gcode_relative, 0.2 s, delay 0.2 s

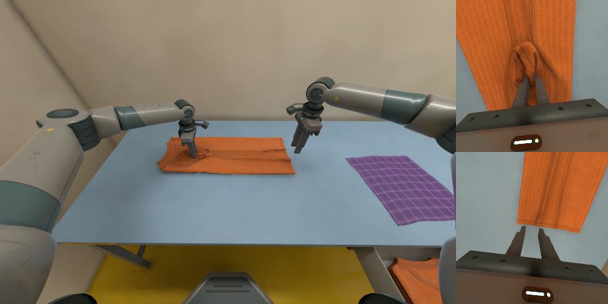R 635 -307 948, 0 0 -100, 100 1 0, 35. L 694 179 841, 0 0 -100, -100 0 0, 16. Base. Head 0 45. Camera 138 -1 1419, 70 0 -71, 0 -100 0

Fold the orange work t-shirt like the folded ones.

T2 G91 G1 X0.1 Y0.5 Z0.0 A0.2 B0.0 C0.0 S7.4
